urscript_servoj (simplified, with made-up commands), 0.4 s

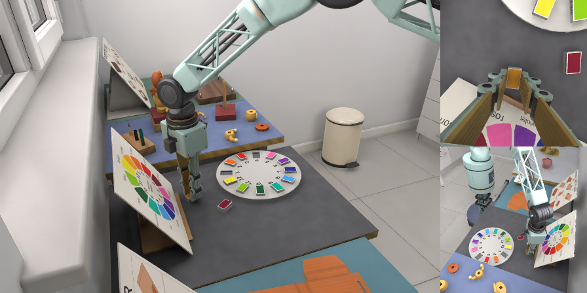R joints 45 63 67 0 50 113, 726 -700 34, 0 0 -100, -38 92 0, 26. Torso joints 158. Base. Camera 854 113 664, -24 -83 -50, -95 30 -6
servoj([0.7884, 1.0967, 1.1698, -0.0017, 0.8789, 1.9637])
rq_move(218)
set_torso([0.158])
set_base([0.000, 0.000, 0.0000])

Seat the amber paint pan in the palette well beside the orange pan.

servoj([0.7983, 1.0643, 1.1783, -0.0019, 0.9026, 2.0247])
rq_move(230)
set_base([0.000, 0.000, 0.0002])
